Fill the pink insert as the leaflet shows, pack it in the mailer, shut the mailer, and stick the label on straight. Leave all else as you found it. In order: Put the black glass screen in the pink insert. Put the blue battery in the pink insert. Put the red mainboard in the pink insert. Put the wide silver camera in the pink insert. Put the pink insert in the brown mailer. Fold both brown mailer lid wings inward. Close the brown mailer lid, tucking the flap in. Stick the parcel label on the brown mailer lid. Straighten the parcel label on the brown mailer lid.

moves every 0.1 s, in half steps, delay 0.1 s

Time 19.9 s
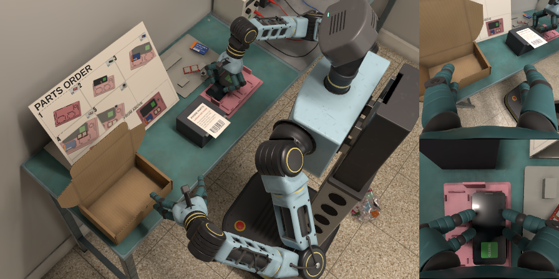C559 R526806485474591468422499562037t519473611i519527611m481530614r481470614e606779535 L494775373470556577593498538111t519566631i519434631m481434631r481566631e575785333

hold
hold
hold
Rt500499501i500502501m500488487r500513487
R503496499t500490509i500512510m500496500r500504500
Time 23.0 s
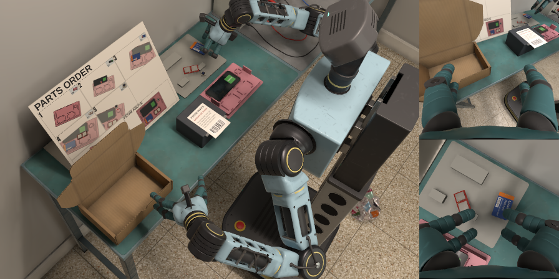C559 R511797526455588513528500596039t519473612i519528612m481528612r481472612e604776536 L494775373470556577593498538111t519566631i519434631m481434631r481566631e575785333

R477512566501558504500
R486514542501538503500
hold
hold
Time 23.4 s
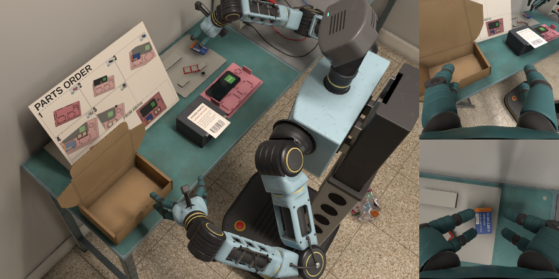C559 R507799536460588526556500583039t519473612i519528612m481528612r481472612e600776535 L494775373470556577593498538111t519566631i519434631m481434631r481566631e575785333

hold
hold
R494512492501494503500
R488524485499488502500
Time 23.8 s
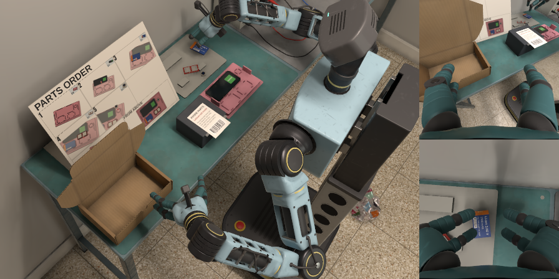C559 R507799537461588528557500582039t519473612i519528612m481528612r481472612e600776535 L494775373470556577593498538111t519566631i519434631m481434631r481566631e575785333

R483536482500486500500
R485540482500486500500
R489538488
R496530492
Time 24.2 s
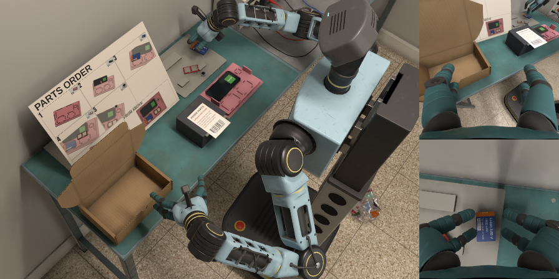C559 R505805534459588525551500586039t519473612i519528612m481528612r481472612e600778533 L494775373470556577593498538111t519566631i519434631m481434631r481566631e575785333

R499518497
hold
hold
hold
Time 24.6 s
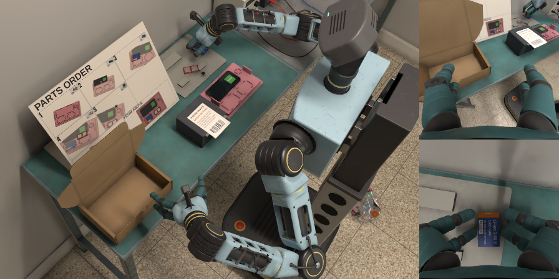C559 R504808533458587524550500586039t519473612i519528612m481528612r481472612e600779533 L494775373470556577593498538111t519566631i519434631m481434631r481566631e575785333

hold
Rt500509497i500491497m500491497r500509497
R502500501
Rt500505498i500495498m500495498r500505498
Rt500499499i500499498m500499498r500501498
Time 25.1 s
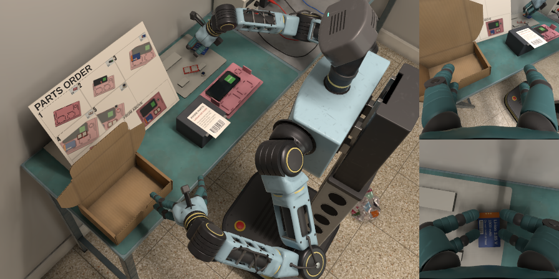C559 R504808533458587524550500586024t519480610i519521610m481521610r481479610e600779533 L494775373470556577593498538111t519566631i519434631m481434631r481566631e575785333

R503496499t500504497i500493496m500493496r500507496
R503488499r500508496
R503470499t500506497i500493496m500492496r500508496
R503450499500498500500t500503499i500496498r500509496
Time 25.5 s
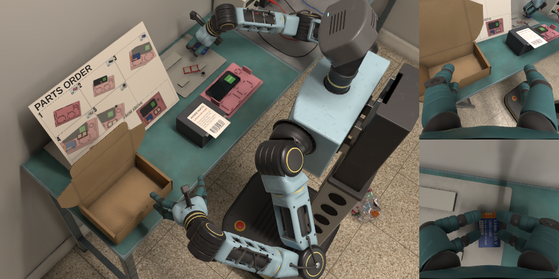C559 R504806533458587524550500586015t519484607i519515606m481521609r481479609e600778533 L494775373470556577593498537111t519566631i519434631m481434631r481566631e575785333

R512440479500486500500t500498503i500503503m500497500r500503500
R527444446500464500500t500497503e516484516
R543462411500442500500t500497502e534490518
R556478386500426500500m500496499r500504499
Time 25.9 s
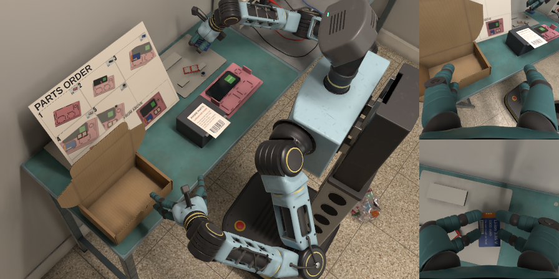C559 R507798527455587518537500593019t519482609i519517609m481521610r481479610e601776535 L494775373470556577593498537111t519566631i519434631m481434631r481566631e575785333

R561492373500416500500r500504498
R562498369498414499500i500501500m500495498r500505498
R562500367499412497500r500505497
R561500365499412497500m500494497
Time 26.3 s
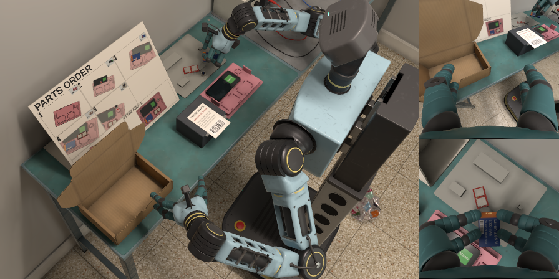C559 R516797506451587497493499600020t519482609i519518609m481521611r481479611e608777536 L494775373470556577593498537111t519566631i519434631m481434631r481566631e575785333

R563500365499412497500r500506497
R561500365498412499500r500506496
R561502366498412499500m500493496
R557508370498414499500r500507496
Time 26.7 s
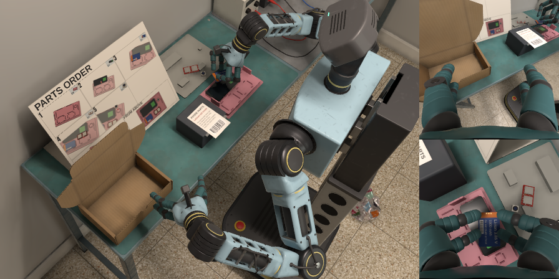C559 R525797485458588476448499586021t519482609i519519609m481521611r481479610e608779535 L494775373470556577593498537111t519566631i519434631m481434631r481566631e575785333

R550522390498426499500r500507496
R535540421498448499500m500492495r500508495
R522544455498470499500
R512532479498486499500m500491494
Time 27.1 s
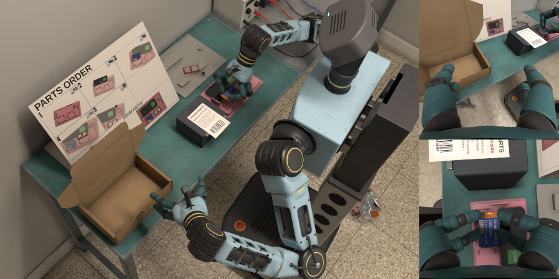C559 R532802470468588464423499564021t519482609i519519609m481521611r481479610e606781533 L494775373470556577593498538111t519566631i519434631m481434631r481566631e575785333

Rr500509495
Rr500509494
Rm500490494
Rm500490493r500510494
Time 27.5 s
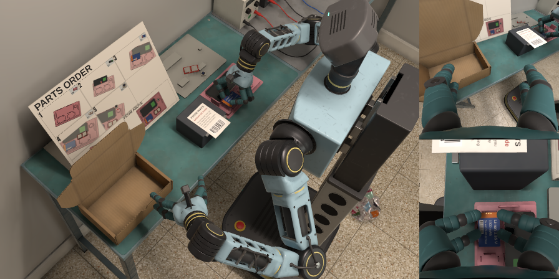C559 R532804469470587462422500562021t519482609i519519609m481521610r481479610e607782532 L494775373470556577593498538111t519566631i519434631m481434631r481566631e575785333

R502500501
R502506501503502497500m500489493r500511493
R502512501506502494500m500489493
R502516501
R500516500503502497500m500488492r500512492
R501512503
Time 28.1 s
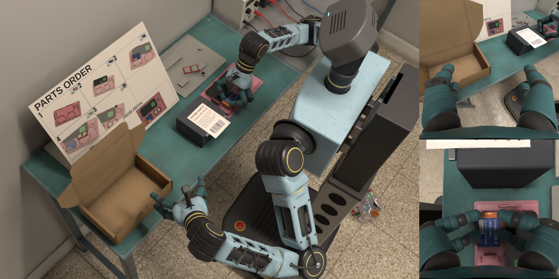C559 R532806469472589465422500563021t519482609i519519609m481521610r481479610e605782532 L494775373470556577593498538111t519566631i519434631m481434631r481566631e575785333

R502506501
Rr500513492
Rm500487491r500513491
Rr500514491
Rm500486491
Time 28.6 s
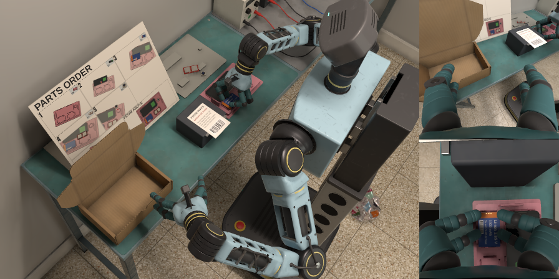C559 R532807469472589465423500563021t519482609i519519609m481521610r481479610e606783532 L494775373470556577593498538111t519566631i519434631m481434631r481566631e575785333

Rt500493500i500507500m500493492r500508492
R502498501r500507492
R502496501m500494492r500506492
R502494501m500495494r500505494
R502492501e496492507
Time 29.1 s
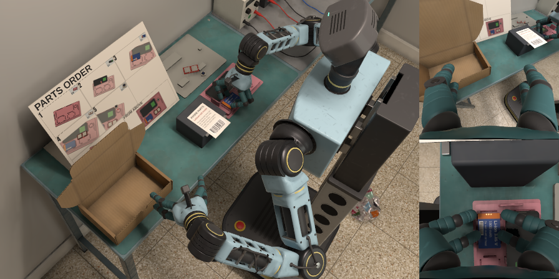C559 R532807469472589465423500563034t519475609i519525609m481521606r481479607e606783532 L494775373470556577593498538111t519566631i519434631m481434631r481566631e575785333

R502490501m500496497r500504497
Rm500496498r500504498
Rm500497499r500503499
Rm500498500r500502499
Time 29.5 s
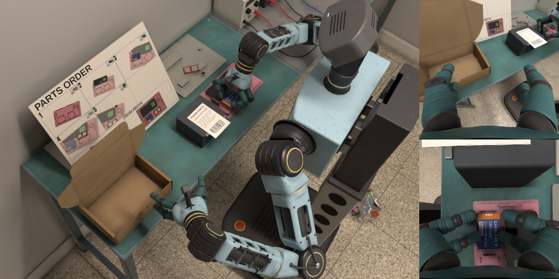C559 R532805469472589465423500563034t519475609i519525609m481521606r481479606e605781533 L494775373470556577593498538111t519566631i519434631m481434631r481566631e575785333

Rm500498501r500501500
Rm500499501r500501501
Rm500500501r500500501
Rm500501501r500499502
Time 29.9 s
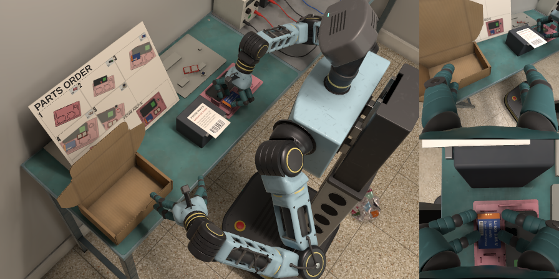C559 R532805469472589465423500563034t519475609i519525609m481521607r481479607e605781533 L494775373470556577593498538111t519566631i519434631m481434631r481566631e575785333

Rm500502502
Rm500503502r500497502
Rm500503501r500497501
R503496499
R503494499
